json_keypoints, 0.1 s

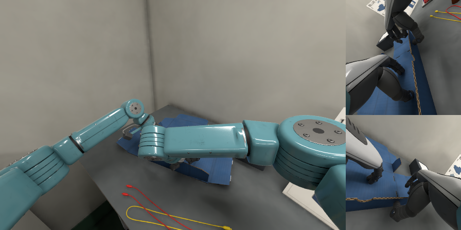R 549 6 843, 14 -3 -99, 60 -80 11, 33, tips 21 13 109, 16 80 109, 6 44 75. L 620 103 817, 2 -1 -100, -12 99 -1, 61, tips 13 -10 123, 19 -86 125, 4 -86 125. Base. Head 8 31. Camera 218 11 1243, 85 12 -52, 13 -99 0
{"right": {"points": [531.6, 9.4, 961.4, 533.0, 27.6, 839.8, 564.8, -14.9, 845.6], "thumb": [21.4, 13.2, 108.9], "index": [15.5, 79.5, 108.7], "middle": [6.2, 43.7, 74.7]}, "left": {"points": [617.0, 103.6, 936.6, 615.1, 142.6, 816.2, 624.4, 62.6, 817.1], "thumb": [12.9, -10.4, 123.3], "index": [18.9, -86.3, 125.3], "middle": [4.1, -85.6, 124.9]}, "base": [0.0, 0.0, 0.000], "head": [0.135, 0.547]}

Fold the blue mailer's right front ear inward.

{"right": {"points": [533.7, 21.9, 969.7, 532.3, 42.7, 848.6, 564.7, 1.0, 852.7], "thumb": [21.4, 13.2, 108.0], "index": [15.3, 78.9, 108.4], "middle": [6.2, 43.7, 74.8]}, "left": {"points": [615.5, 106.1, 911.7, 611.5, 146.5, 791.7, 620.3, 66.0, 791.6], "thumb": [15.4, -9.3, 124.8], "index": [20.9, -84.3, 125.0], "middle": [4.0, -85.4, 125.1]}, "base": [0.2, 0.0, 0.000]}
